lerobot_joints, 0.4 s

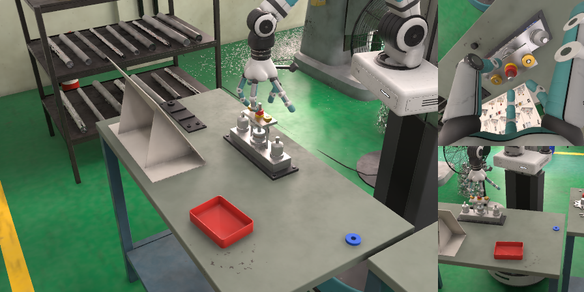R joints -3 18 115 0 47 -15, 529 28 192, 0 0 -100, 95 31 0, 62, tips 0 -39 147, 113 -37 129, 23 31 146, -23 31 147, -113 -37 129. Torso joints 752. Base. Camera 906 1274 857, -16 -83 -54, -98 21 -3
{"j1.pos": -3.4, "j2.pos": 18.1, "j3.pos": 115.0, "j4.pos": -0.1, "j5.pos": 46.9, "j6.pos": -14.7, "grip.pos": 39, "thumb_x.pos": 0.0, "thumb_y.pos": -39.2, "thumb_z.pos": 146.8, "index_x.pos": 112.8, "index_y.pos": -36.9, "index_z.pos": 129.1, "middle_x.pos": 23.1, "middle_y.pos": 31.4, "middle_z.pos": 146.2, "ring_x.pos": -22.8, "ring_y.pos": 31.2, "ring_z.pos": 146.8, "little_x.pos": -112.7, "little_y.pos": -36.8, "little_z.pos": 128.9, "t1.pos": 751.7, "forward.pos": 0.0, "left.pos": 0.0, "turn_left.pos": 0.0}

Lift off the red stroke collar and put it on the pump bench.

{"j1.pos": -3.4, "j2.pos": 20.6, "j3.pos": 115.5, "j4.pos": -0.1, "j5.pos": 43.9, "j6.pos": -14.7, "grip.pos": 21, "thumb_x.pos": 0.0, "thumb_y.pos": -22.9, "thumb_z.pos": 146.8, "index_x.pos": 112.9, "index_y.pos": -36.4, "index_z.pos": 129.6, "middle_x.pos": 14.1, "middle_y.pos": 19.4, "middle_z.pos": 146.8, "ring_x.pos": -13.5, "ring_y.pos": 18.0, "ring_z.pos": 146.9, "little_x.pos": -112.2, "little_y.pos": -36.1, "little_z.pos": 129.4, "t1.pos": 751.7, "forward.pos": 0.0, "left.pos": 0.0, "turn_left.pos": 0.0}
